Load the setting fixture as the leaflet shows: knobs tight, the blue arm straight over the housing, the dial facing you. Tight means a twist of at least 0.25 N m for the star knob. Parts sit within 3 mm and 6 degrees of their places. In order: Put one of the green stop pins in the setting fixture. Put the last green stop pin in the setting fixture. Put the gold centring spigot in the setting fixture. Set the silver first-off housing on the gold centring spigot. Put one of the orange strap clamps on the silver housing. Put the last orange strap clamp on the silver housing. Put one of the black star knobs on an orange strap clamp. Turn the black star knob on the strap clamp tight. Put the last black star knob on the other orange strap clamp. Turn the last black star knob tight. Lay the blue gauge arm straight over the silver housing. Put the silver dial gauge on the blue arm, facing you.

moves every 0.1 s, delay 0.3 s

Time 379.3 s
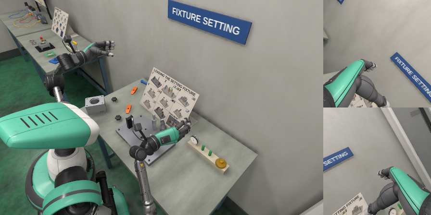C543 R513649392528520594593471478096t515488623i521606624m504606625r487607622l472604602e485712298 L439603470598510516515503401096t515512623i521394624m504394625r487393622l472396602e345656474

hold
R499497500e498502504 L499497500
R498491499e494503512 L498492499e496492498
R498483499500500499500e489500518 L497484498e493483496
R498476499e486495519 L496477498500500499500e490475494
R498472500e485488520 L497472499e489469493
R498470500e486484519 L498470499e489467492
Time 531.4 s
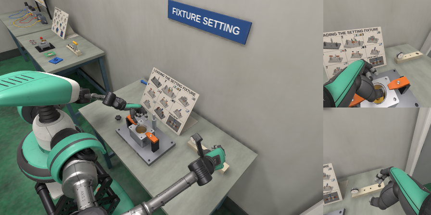C543 R546665364488572568598499518044t515517624i524576625m507577625r490540566l479539559e458630282 L472694432539583460426502432024t515480624i515426625m506456574r490460566l479461559e373689484

R502506486504513500500
R502510489502508500500
R502509494
hold
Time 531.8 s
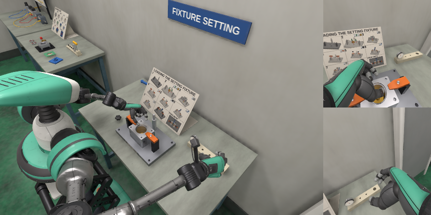C543 R548664358506566575600499493044t515517624i524576625m507577625r490540566l479539559e449621281 L471694432539583460426502432024t515480624i515426625m506456574r490460566l479461559e373689484

R500500500
hold
hold
Lt500502501i500498501m500500502
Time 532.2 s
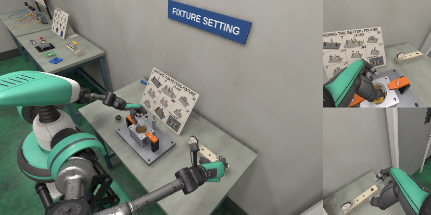C543 R549667356509565576599500488044t515517624i524576625m507577625r490540566l479539559e447619282 L472694432539583460426502432024t515480624i515426625m506456574r490460566l479461559e373689484

Lt500509502i501490502m499499513
Lt500520501i503483501m498484536
Lt500524499i505478499m499454546
Lt500522497i507480497m499442534
Li506487498m502461513
Lt500507499m502479501
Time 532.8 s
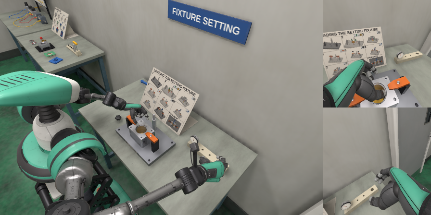C543 R549667356509565576599500488044t515517624i524576625m507577625r490540566l479539559e447619282 L472694432539583460426502432040t515490626i516415627m505455592r490460566l479461559e373689484

Li501498500
Lm500495500
Lm500498500
hold
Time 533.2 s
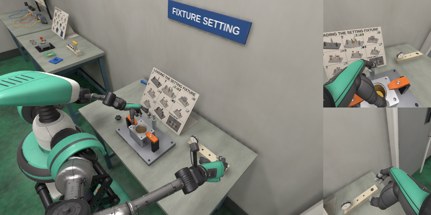C543 R549667356509565576599500488044t515517624i524576625m507577625r490540566l479539559e447619282 L472694432539583460426502432096t515512623i524394624m506397626r490460566l479461559e373689484

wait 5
L493501509501500501500t500492502i500503501m500503500
L486502520502500502500t500486502i500508501m500508500
L478504532503500503500t500484501i500511500m500512500e469491514
L474505539504500504500t500488500m500512500
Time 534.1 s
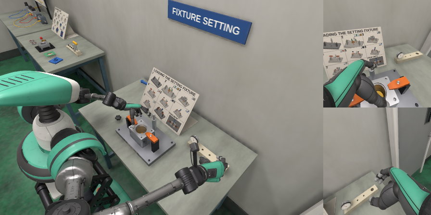C543 R549667356509565576599500488044t515517624i524576625m507577625r490540566l479539559e447619282 L471694432539583460426502432096t515512623i523396625m506394625r490460566l479461559e373689484

L471506543505500506500t500490500i500504498m500512500
L470506544506500506500t500495500i500506499m500512500
L470507544506500506500t500495500i500510500m500505500
L470507544506500507500i500505500m500504500
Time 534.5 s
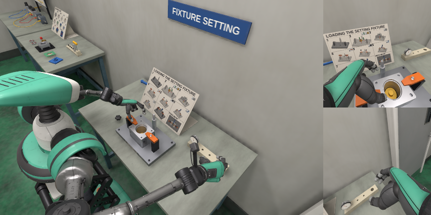C543 R549667356509565576599500488044t515517624i524576625m507577625r490540566l479539559e447619282 L463696446535587464426502432071t515494625i523408626m506408625r490460566l479461559e362687488

L470507544506500507500t500501500i501500500m500501500e460479505
L470507544507500507500t500495500i500502500m500504500r500500499
L470507544507500507500t500499500m500501500r500499500
L470507543507501507500t500496500m500503500r500499500
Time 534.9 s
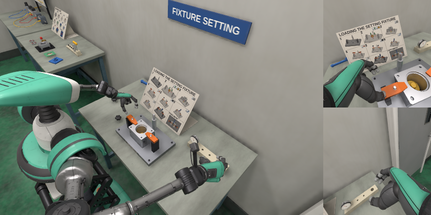C543 R549667356509565576599500488044t515517624i524576625m507577625r490540566l479539559e447619282 L451699464527592472426501432057t515489625i523416625m506416625r490460566l479461559e345681492

L470507544507500507500t500501500i500501500m500499500r500500501
L470507544507500506500m500499500
L470507544506500506500t500502500m500499500
L470507543506500506500
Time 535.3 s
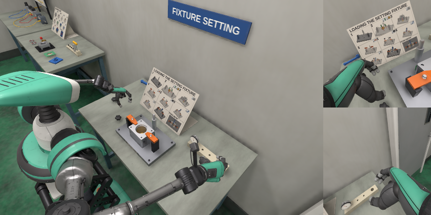C543 R549667356509565576599500488044t515517624i524576625m507577625r490540566l479539559e447620282 L438702481518596480426500433052t515486625i523418625m506419626r490459566l479461559e330673492

L470506544506500506500
L470507544506500506500
L470509544506500505500
L471510543505500505500
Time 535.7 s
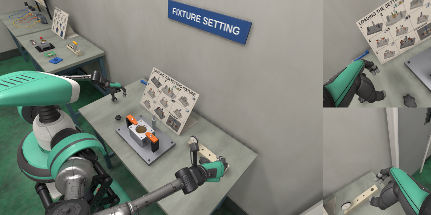C543 R549667356509565576599500488044t515517624i524576625m507577625r490540566l479539559e447619282 L426705500510599489426500433055t515488625i523418625m506418625r490460566l479461559e318666490

L473514539504500504500
L477517534504500504500
L483520524
L490519514502500501500
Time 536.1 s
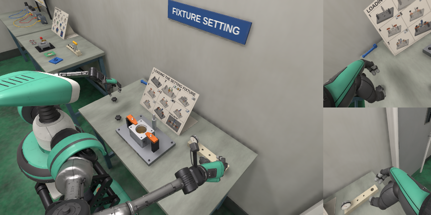C543 R549667356509565576599500488044t515517624i524576625m507577625r490540566l479539559e447619282 L414709517503600496425500433055t515488625i523418625m506418625r490460566l479461559e311660487

L496513506
L499506502
hold
hold
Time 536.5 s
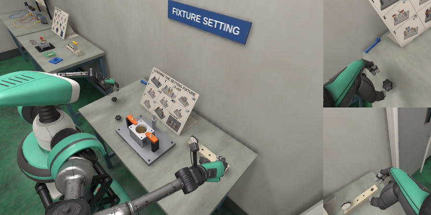C543 R549667356509565576599500488044t515517624i524576625m507577625r490540566l479539559e447619282 L408717526500600499425500434055t515488625i523418625m506418626r490460566l479461559e309658485

hold
L500508499
L500517499
L499524499500500501500
R500500500 L500525499
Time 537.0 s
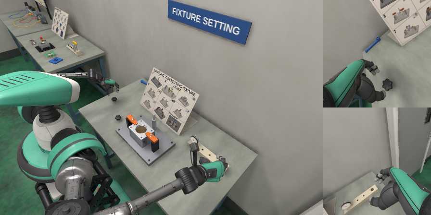C543 R549667356509565576599500488044t515517624i524576625m507577625r490540566l478539559e447619282 L408718527500600500425500433055t515488625i523418625m506418626r490460566l479461559e309658485

L500523499
L500519500
L500512501
L500508500
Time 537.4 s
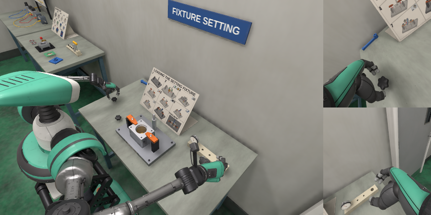C543 R549667356509565576599500488044t515517624i524576625m507577625r490540566l479539559e447619282 L408727526499600499425499433055t515488625i523418625m506418625r490460566l479461559e310661486

L500505500
hold
hold
hold
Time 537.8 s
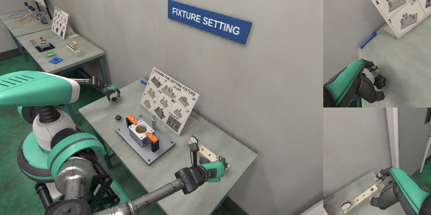C543 R549667356509565576599500488044t515517624i524576625m507577625r490540566l479539559e447619282 L408732526499600500425499433055t515488625i523418625m506418625r490460566l479461559e311663486

Lt500495500i500505500m500505500
hold
Li500505500m500505500
Lt500496500i500505500m500505500
Lt500496500i500505500m500505500
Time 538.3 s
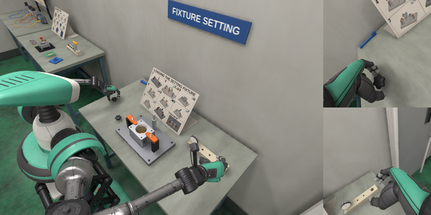C543 R549667356509565576599500488044t515517624i524576625m507577625r490540566l479539559e447619282 L408732526499600500425499433050t515486625i523421625m506421626r490460566l479461559e311663486

Lt500496500i500505500m500505500
Lt500495500i500505500m500505500
Lt500495500i500505500m500505500
Lt500500499i500503500m500506500
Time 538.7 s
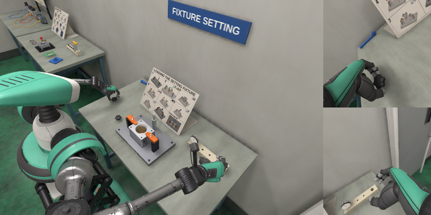C543 R549667356509565576599500488044t515517624i524576625m507577625r490540566l479539559e447619282 L408732526499600500425499433037t515480625i523428625m506428626r490460566l479461559e311663486

Lt500495499i500502499m500502499r500500499
Lt501487498i500504499m500504498r500500497l500500498
Lt502480496i499507498m500506497l501500497
Li499508498m500508497r500500497
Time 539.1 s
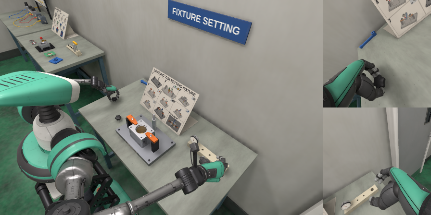C543 R549667356509565576599500488044t515517624i524576625m507577625r490540566l479539559e447619282 L408732526499600500425499433033t515480624i524431625m506432626r490460566l479461559e311663486

Lt501482495i499510498m500509497r500500497l501499497
Lr500500497
Lr500500497l500500498
Lr500500497l500500498
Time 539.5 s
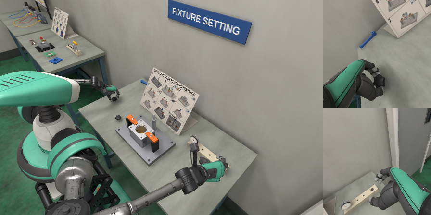C543 R549667356509565576599500488044t515517624i524576625m507577625r490540566l479539559e447619282 L408732526499600500425499433031t515477624i524431625m506431625r490460563l479461557e311663486

L500498499
L501489497500499500500t502482496r500499498l500499498
L504479492
L511473481500497500500
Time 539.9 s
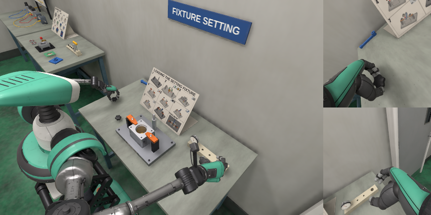C543 R549667356509565576599500488044t515517624i524576625m507577625r490540566l479539559e447619282 L408732526499600500425499433031t515477624i524431626m506431625r490460559l479460554e311663486

L518472470500495500500r499499499l500499499
L524474463500493500500e513507507
L526477460500492500500
L527479458499492500500r500499499
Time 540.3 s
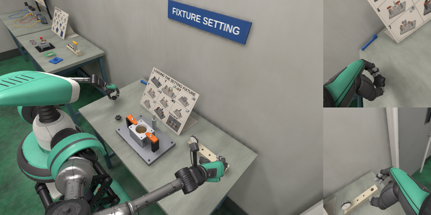C543 R549667356509565576599500488044t515517624i524576625m507577625r490540566l479539559e447619282 L412723519500600500428500430031t515477624i524431626m506431625r490459557l478459552e311662486

L526479457499492500500
L526479458500491500500
L526479458500490501500
L527480458500490501500
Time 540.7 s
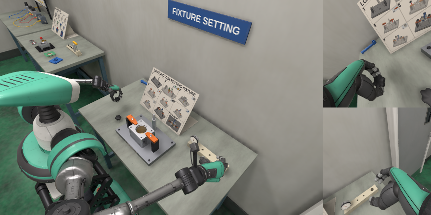C543 R549667356509565576599500488044t515517624i524576625m507577625r490540566l479539559e447619282 L421715505500600499435499424031t515477624i524431626m506431625r490458556l478458551e317666489

L527480457499490500500
L527480457499490500500e562513502
L526479457500490500500e563501501
L526479458500491501500e563485501
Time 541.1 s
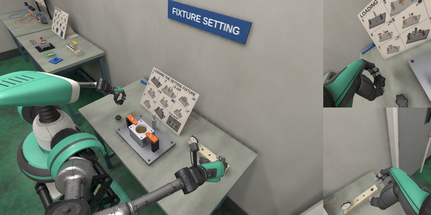C543 R549667356509565576599500488044t515517624i524576625m507577625r490540566l479539559e447619282 L431707488500600500446500416031t515477624i524431626m506431625r490458556l478458551e335676493

L527479457500492501500e559463503
L527480457499492500500e555445501
L526481458500492500500e553441494
L524487461499493500500e547453487
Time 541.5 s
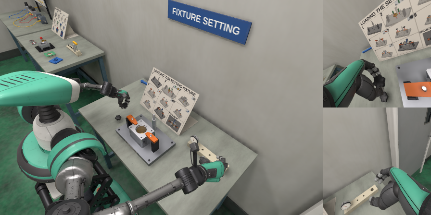C543 R549667356509565576599500488044t515517624i524576625m507577625r490540566l479539559e447619282 L441699471500600499458499409031t515477624i524431626m506431625r490458556l478458551e359677493

L522494464499494500500e541467483
L516505474e527479486
L509513485e514488492
L503511495e504495497
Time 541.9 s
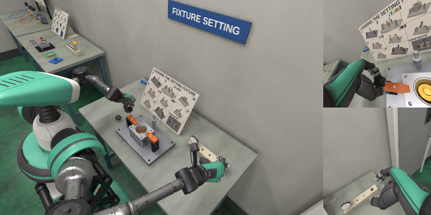C543 R549667356509565576599500488044t515517624i524576625m507577625r490540566l479539559e447619282 L452692453500600500469500405031t515477624i524431626m506431625r490458556l478458551e384653489

L500505499e501498499
hold
L500500500500500500500t503482496r500499499
hold
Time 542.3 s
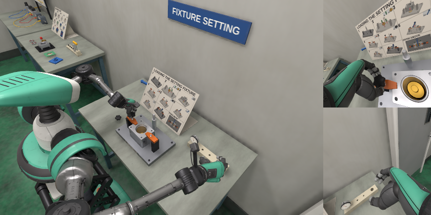C543 R549667356509565576599500488044t515517624i524576625m507577625r490540566l479539559e447620282 L455696449500600499470499405031t515477624i524431626m506431625r490458556l478458551e388650487

L500500500
L498502500e500496499
L498504500501500500500e499492500
L499504500e500492499
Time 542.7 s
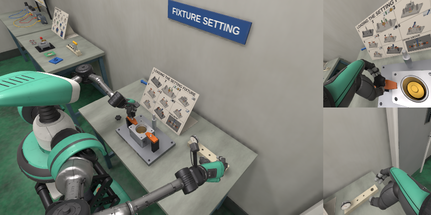C543 R549667356509565576599500488044t515517624i524576625m507577625r490540566l479539559e447620282 L455696449500600499470499405031t516477624i524431626m506431625r490457556l478458551e388650487

L500505500e500496500
L500506500e500498500
L500506500e500498500
L500505500e500497500
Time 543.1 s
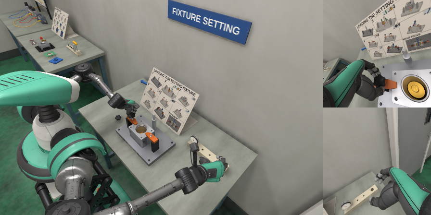C543 R549667356509565576599500488044t515517624i524576625m507577625r490540566l479539559e447619282 L454698449500600500470500405031t516477624i524431626m506431625r490457556l478458551e388648487

L500504500e500497500
L500499500
R501499500
hold
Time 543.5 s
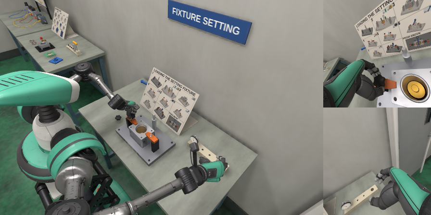C543 R548667356509565576599500488044t515517624i524576625m507577625r490540566l479539559e447620282 L454700449500600500470501405031t516477624i524431626m506431625r490457556l478458551e388646487

hold
hold
hold
L501500499500523500500e482488508
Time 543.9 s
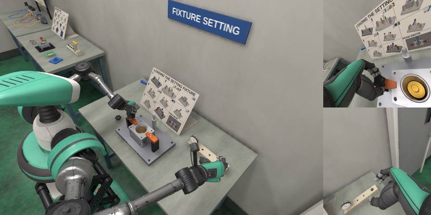C543 R549667356509565576599500488044t515517624i524576625m507577625r490540566l479539559e447620282 L454700449500600500470500405031t516477624i524431626m506431625r490457556l478458551e388646487

L501500499500545501500
L500500500500558500500
L499500500500559500500
L500500500500559500500
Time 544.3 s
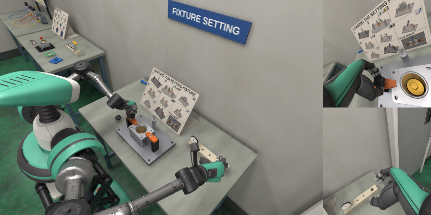C543 R549667356509565576599500488044t515517624i524576625m507577625r490540566l479539559e447619282 L454700449499600500453500412031t516477624i524431626m506431625r490457556l478458551e386645488

L500500500500559500500
L499499500499555500500t500482495i498510497
L499499500499552499500
L500500500499549500500
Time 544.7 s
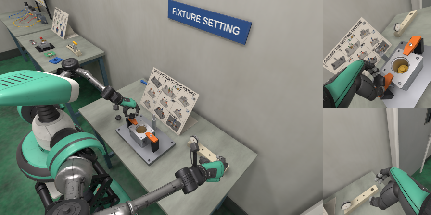C543 R549667356509565576599500488044t515517624i524576625m507577625r490540566l479539559e448619282 L454700449499600501404499473031t517477625i524431626m506432625r490457556l478458551e366645496

L500499500499549500500
L500499500499550500500e514511499
L500500501499554500500
L500500500500557501500
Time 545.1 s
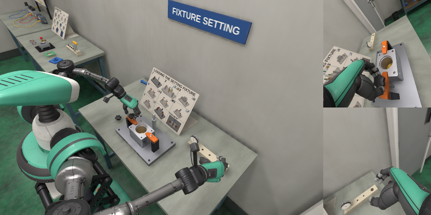C543 R549667356509565576599500488044t515517624i524576625m507577625r490540566l479539559e448619282 L454700449499600501410499543031t517477624i523431625m506431625r490457556l478458551e357649497

L500499500500559501500t499483496
L499500500500560501500e550506484
L499500500500560501500e551497480
L500499500500560502500
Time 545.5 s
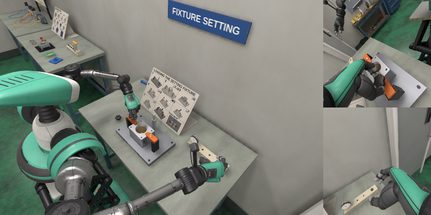C543 R549667356509565576599500488044t515517624i524576625m507577625r490540566l479539559e447619282 L455700449500600501472499596031t517476624i524430625m506431625r490457556l478458551e371656495

L500499500501560502500e548492472
L500500500501553501500t499489498i499507499m500506499e540488474
L500499500501533501500t500497500i500502500m500501500
Lt500501500i500499500m500499500
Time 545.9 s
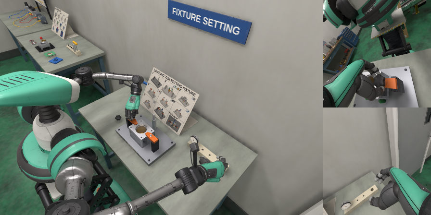C543 R549667356509565576599500488044t515517624i524576625m507577625r490540566l479539559e447619282 L455700449500600499542500591031t516477624i524430625m506431625r490457556l478458551e385655489

Lt499501500i500499500m500499500
Lt499502500i500498500m500498500
Lt500502500i500498500m500498500
Lt499506500i500493500m500492500r500501502l500501501
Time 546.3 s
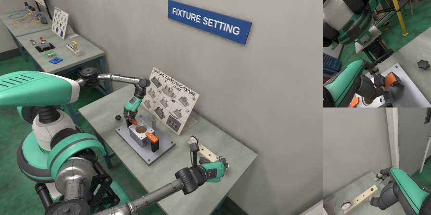C543 R549667356509565576599500488044t515517624i524576625m507577625r490540566l479539559e447619282 L455700449500600500574500568034t517478625i524429626m506430626r490457556l478458551e395652482

Lt499506500r500503503l500500503
Lr500502506l500501504
Lr500501504
Ll501502505
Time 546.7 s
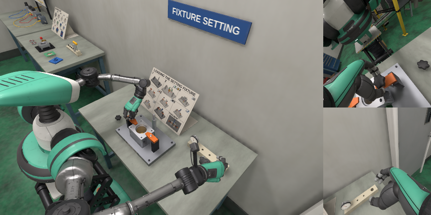C543 R549667356509565576599500488044t515517624i524576625m507577625r490540566l479539559e447619282 L455700449500600500574500568043t516482625i524424626m506424626r490458557l478459552e396652481

Lr500500502l501502503
L499500500500494500500r500500502l501501503
L499501500500474500500r500500502e483501513
L500502500500455500500r500500502
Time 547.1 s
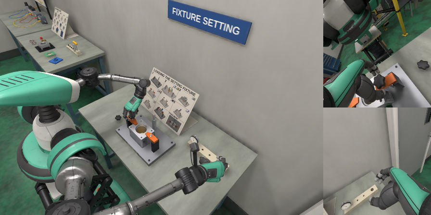C543 R549667356509565576599500488044t515517624i524576625m507577625r490540566l479539559e447619282 L455700449500600500574500568049t516485625i524421626m506421626r490460562l479461558e396652481

L500501501500445500500r500500502l500500501
L499499501499443499500r500500502e452500525
L499498500499442499500
L499498500499442499500
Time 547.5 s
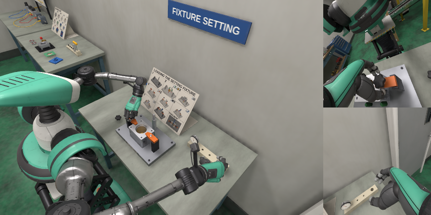C543 R549667356509565576599500488044t515517624i524576625m507577625r490540566l479539559e447620282 L455700449499600501541500591049t516485625i524421626m506421626r490460564l479461559e390653486

L500500499499443499500e454488513
L500499500500444499500
L500499500500447499500
L499499499499450499500
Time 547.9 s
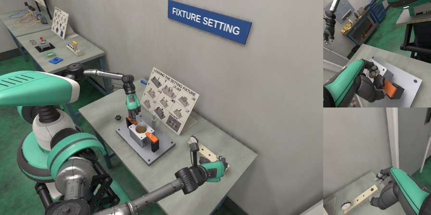C543 R549667356509565576599500488044t515517624i524576625m507577625r490540566l479539559e447619282 L454700449499600501464499593049t516485625i524421626m506421626r490460566l479461560e371652494

L500499499499453498500
L500499499500455499500e497490499
L500499499501453500500e507503500
L500500499500449500500
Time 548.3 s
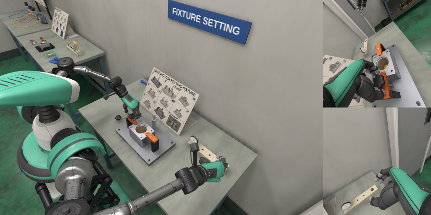C543 R549667356509565576599500488044t515517624i524576625m507577625r490540566l479539559e447619282 L454700449499600500408499539049t516485625i524421626m506421626r490460566l479461560e358643497

L501499500500445499500
L501500500501443499500
L501499500501450500500t499495500i500505500m500506500
L500499500501471500500
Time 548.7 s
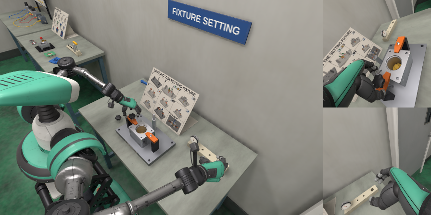C543 R549667356509565576599500488044t515517624i524576625m507577625r490540566l479539559e448619282 L454700449499600499404499472049t516485625i524421626m506421626r490460566l479461560e364644496

L500500500501489501500t500495500i500506500m500506500
L499500500t500495500i500506500m500506500
Lt500495500i500506500m500506500
Lt500495499i500506499m500501499
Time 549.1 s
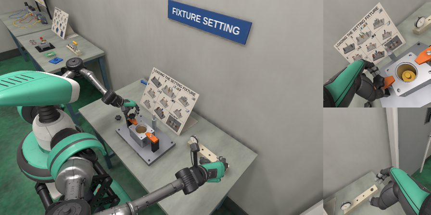C543 R549667356509565576599500488044t515517624i524576625m507577625r490540566l479539559e448619282 L455700449500600500426500432039t515481625i524426626m506427626r490460566l479461560e375643493

Lt500497499i500503499m500503498
Lt501491498i499505499m500506498r500500498l500500498
Lt501484496i499507498m500509497r500500497l501500497
Lr500500497
